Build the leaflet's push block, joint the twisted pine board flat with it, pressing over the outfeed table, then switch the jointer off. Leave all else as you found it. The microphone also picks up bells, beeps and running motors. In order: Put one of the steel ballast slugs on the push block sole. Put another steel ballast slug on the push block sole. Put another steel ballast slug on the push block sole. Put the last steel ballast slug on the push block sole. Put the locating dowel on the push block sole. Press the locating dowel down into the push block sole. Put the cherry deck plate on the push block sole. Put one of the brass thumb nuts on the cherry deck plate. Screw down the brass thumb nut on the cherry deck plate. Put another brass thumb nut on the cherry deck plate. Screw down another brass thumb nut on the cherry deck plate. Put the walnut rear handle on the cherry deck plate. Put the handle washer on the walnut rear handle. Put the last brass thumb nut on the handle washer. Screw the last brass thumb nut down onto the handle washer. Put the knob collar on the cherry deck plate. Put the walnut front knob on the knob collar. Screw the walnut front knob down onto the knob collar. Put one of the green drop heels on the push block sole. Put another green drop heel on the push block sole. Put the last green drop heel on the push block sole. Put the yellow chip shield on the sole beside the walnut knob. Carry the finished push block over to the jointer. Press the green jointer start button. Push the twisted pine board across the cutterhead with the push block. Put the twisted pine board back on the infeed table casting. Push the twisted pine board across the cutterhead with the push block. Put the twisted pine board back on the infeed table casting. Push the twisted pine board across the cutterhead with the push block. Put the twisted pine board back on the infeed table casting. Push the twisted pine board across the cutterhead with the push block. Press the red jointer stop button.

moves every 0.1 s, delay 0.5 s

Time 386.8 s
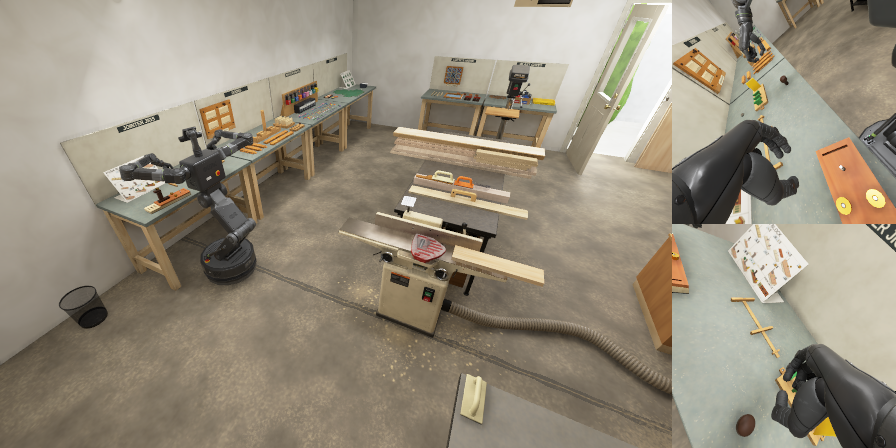C536 R193803964500600499400500497006t518532606i518562608m506543574r490540566l478539559e292761947 L132805859500600500459500409035t515478624i524429625m506428625r490459565l478461560e115751761

B513438501
B513439501
B512440501
B512443502
B511446502
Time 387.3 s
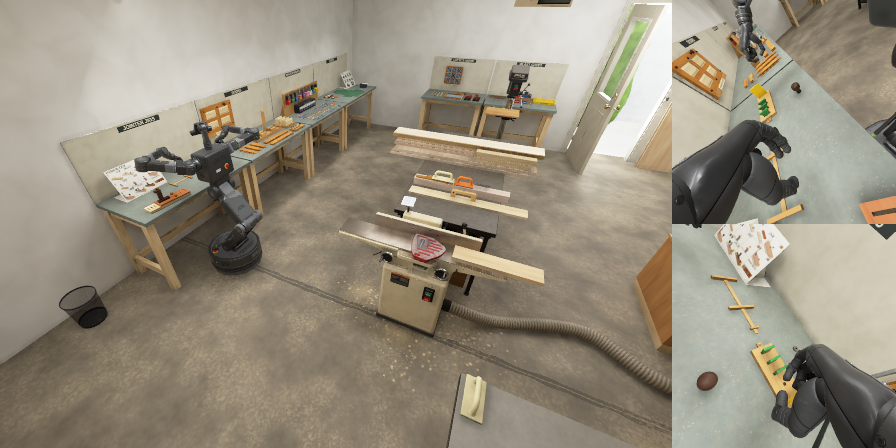C536 R202803998500600499400500496006t518532606i518562608m506543574r490540566l478539559e300761981 L141805892500600500459500409035t515478624i524429625m506428625r490459565l478461560e125751794

B511449501
B510454501
B509458501
B508462501
B507466500
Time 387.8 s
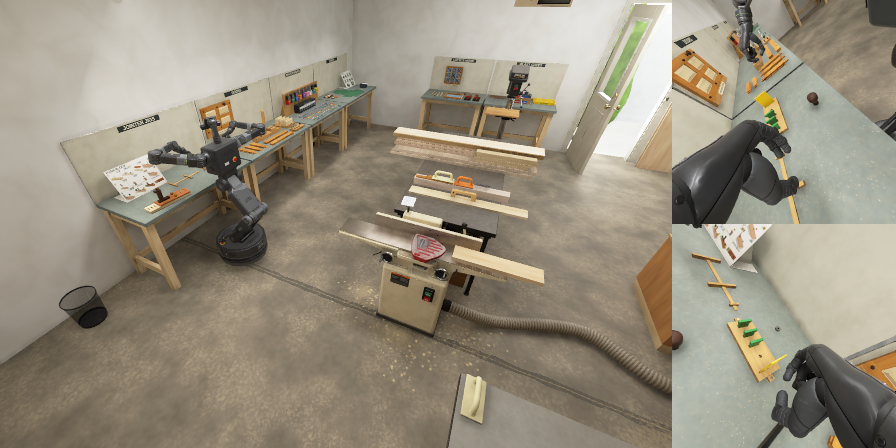C536 R210803999500600499400500496006t518532606i518562608m506543574r490540566l478539559e308761999 L150805925500600500460500408035t515478624i524429625m506428625r490459565l478461560e134751826

B505472500
B504478501
B504483501
B503488500
hold
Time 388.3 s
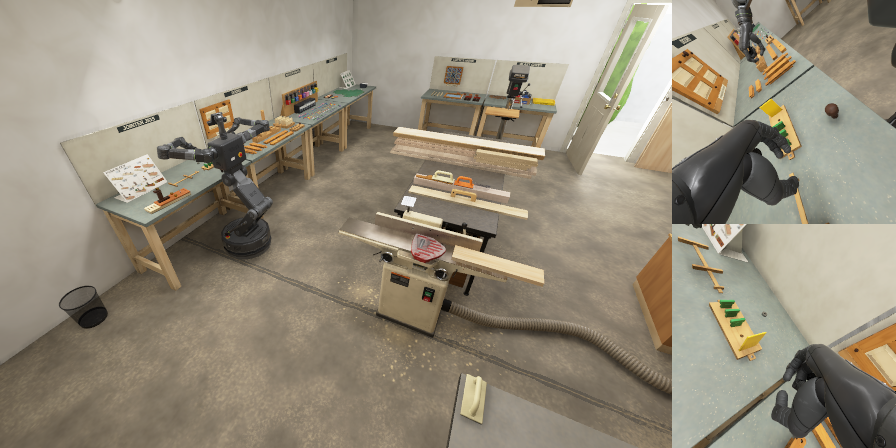C536 R215803999500600499400500495006t518532606i518562608m506543574r490540566l478539559e313761999 L155805948500600500460500408035t515478624i524429625m506428625r490459565l478461560e140751849

hold
hold
hold
hold
hold
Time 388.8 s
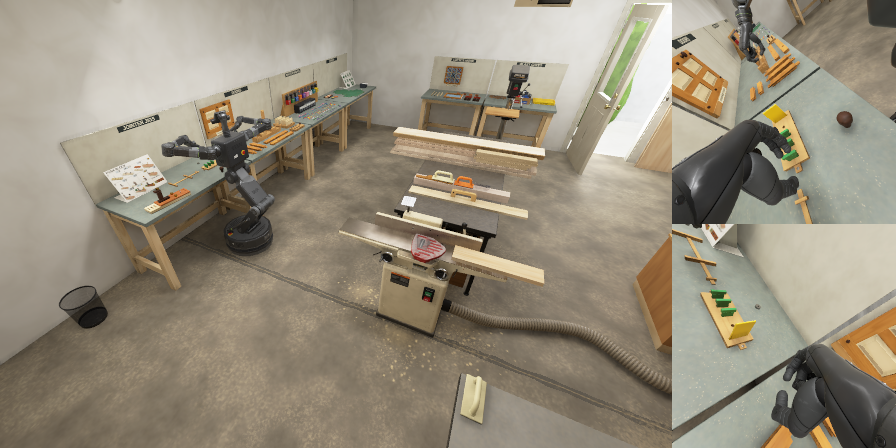C536 R218803999500600499400500495006t518532606i518562608m506543574r490540566l478539559e316761999 L158805959500600500460500408035t515478624i524429625m506428625r490459565l478461560e143751860

hold
hold
hold
L494505506500497500500t500501500i500498500m500499500
L487511516500493500500
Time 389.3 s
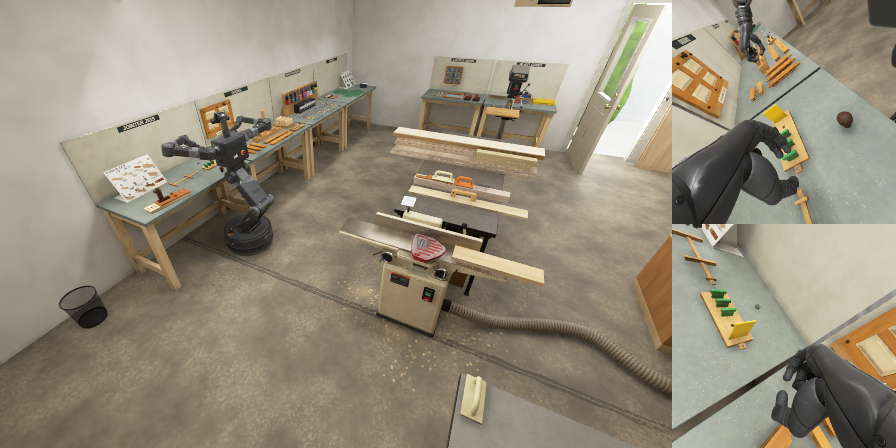C536 R218803999500600499400500495006t518532606i518562608m506543574r490540566l478539559e316761999 L158805959500600500460500408035t515478624i524429625m506428625r490459565l478461560e143751861

L479518527500488500500m500499500
L473523534500485500500
L470526537500483500500e494500536
L469526538500482500500
L470525538501482501500r500501501
